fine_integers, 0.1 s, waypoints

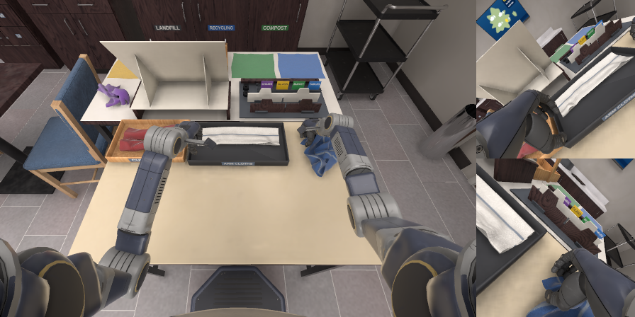R 664 -288 15, -1 -1 -100, 99 13 -1, 35, tips 15 22 124, 21 71 125, 4 72 125, -13 72 122, -28 74 109. L 543 143 138, 14 -2 -99, -98 11 -14, 38, tips 15 -20 124, 21 -74 125, 4 -74 125, -13 -74 122, -28 -76 109. Base. Head 0 56. Camera 105 -1 706, 56 0 -83, 0 -100 0
66425,-28826,1498,-20653,-23579,210,3466,1482,2189,12445,2125,7136,12526,421,7174,12533,-1253,7232,12174,-2794,7408,10917,54290,14300,13784,-20301,22702,-1568,3834,1491,-2022,12406,2099,-7350,12501,392,-7361,12515,-1267,-7429,12186,-2791,-7613,10943,0,0,0,-4,9788

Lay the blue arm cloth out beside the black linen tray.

66425,-28826,898,-20646,-23571,229,3485,1509,2167,12445,2129,7200,12536,418,7238,12539,-1257,7261,12177,-2781,7472,10916,54287,14356,13815,-20303,22703,-1569,3773,1504,-2068,12408,2092,-7231,12496,396,-7331,12511,-1264,-7435,12182,-2791,-7562,10942,-7,4,0,-109,9759
